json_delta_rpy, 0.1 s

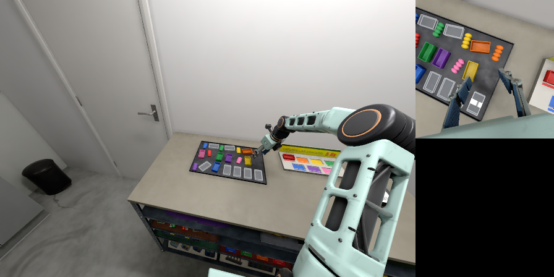R 672 -45 87, 29 20 -94, 59 -81 1, 76. Base. Camera 5 151 667, 79 15 -60, 19 -98 0

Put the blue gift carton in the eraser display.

{"arm": {"position": {"x": -10.3, "y": 28.2, "z": -0.2}, "rotation": {"roll": -0.2, "pitch": 0.0, "yaw": 5.0}}}
